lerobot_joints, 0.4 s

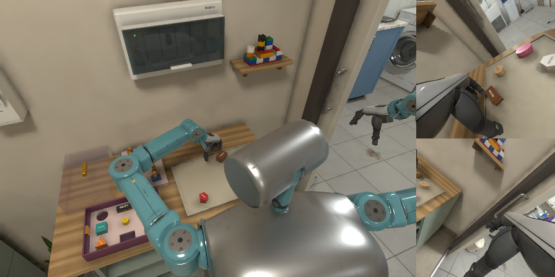R joints 133 96 -73 115 94 -97 20, 398 -463 255, 0 0 -100, 100 0 0, 96, tips 15 -12 123, 21 106 124, 4 106 125. L joints 106 34 -90 94 88 -55 6, 589 68 70, -1 0 -100, -58 81 1, 48, tips 15 -4 124, 15 -90 126, 6 -43 74. Torso joints 177. Base. Camera -146 208 826, 74 -12 -66, -19 -98 -3
{"right_j1.pos": 133.1, "right_j2.pos": 96.3, "right_j3.pos": -72.9, "right_j4.pos": 115.5, "right_j5.pos": 94.5, "right_j6.pos": -97.4, "right_j7.pos": 19.5, "right_grip.pos": 100, "right_thumb_x.pos": 15.1, "right_thumb_y.pos": -11.9, "right_thumb_z.pos": 123.1, "right_index_x.pos": 21.2, "right_index_y.pos": 105.6, "right_index_z.pos": 124.2, "right_middle_x.pos": 4.0, "right_middle_y.pos": 106.2, "right_middle_z.pos": 125.3, "left_j1.pos": 106.2, "left_j2.pos": 34.2, "left_j3.pos": -89.9, "left_j4.pos": 93.8, "left_j5.pos": 87.8, "left_j6.pos": -54.5, "left_j7.pos": 6.4, "left_grip.pos": 50, "left_thumb_x.pos": 14.9, "left_thumb_y.pos": -4.0, "left_thumb_z.pos": 124.4, "left_index_x.pos": 15.2, "left_index_y.pos": -89.7, "left_index_z.pos": 125.6, "left_middle_x.pos": 6.1, "left_middle_y.pos": -43.4, "left_middle_z.pos": 74.2, "t1.pos": 176.8, "forward.pos": 0.0, "left.pos": 0.0, "turn_left.pos": 0.0}

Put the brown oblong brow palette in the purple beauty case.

{"right_j1.pos": 133.1, "right_j2.pos": 96.3, "right_j3.pos": -72.8, "right_j4.pos": 115.4, "right_j5.pos": 94.6, "right_j6.pos": -97.4, "right_j7.pos": 19.5, "right_grip.pos": 100, "right_thumb_x.pos": 15.0, "right_thumb_y.pos": -11.9, "right_thumb_z.pos": 123.1, "right_index_x.pos": 21.2, "right_index_y.pos": 105.6, "right_index_z.pos": 124.3, "right_middle_x.pos": 4.0, "right_middle_y.pos": 106.2, "right_middle_z.pos": 125.3, "left_j1.pos": 105.6, "left_j2.pos": 25.4, "left_j3.pos": -91.9, "left_j4.pos": 86.7, "left_j5.pos": 83.0, "left_j6.pos": -52.1, "left_j7.pos": 13.1, "left_grip.pos": 49, "left_thumb_x.pos": 15.1, "left_thumb_y.pos": -3.5, "left_thumb_z.pos": 124.4, "left_index_x.pos": 15.3, "left_index_y.pos": -90.2, "left_index_z.pos": 125.6, "left_middle_x.pos": 6.1, "left_middle_y.pos": -43.7, "left_middle_z.pos": 74.6, "t1.pos": 176.8, "forward.pos": -0.1, "left.pos": 0.1, "turn_left.pos": 0.0}
